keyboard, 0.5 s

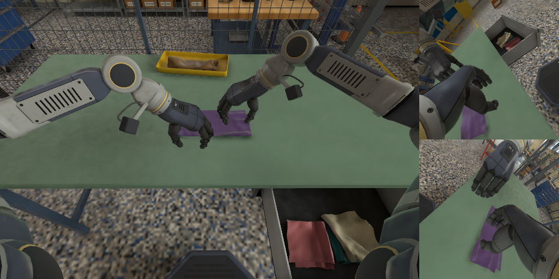R 82 407 390, -2 100 0, -100 -2 0, 46, tips 15 16 124, 21 77 125, 4 77 125, -13 77 122, -27 79 109. L -49 407 301, 2 100 0, -100 2 0, 45, tips 15 -16 124, 21 -77 125, 4 -77 125, -12 -78 122, -28 -79 109. Base. Head 0 52. Camera 1369, 0 79 61, 100 0 0

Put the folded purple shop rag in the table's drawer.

R> a10 f9 w24 L> d7 f9 w24 i2
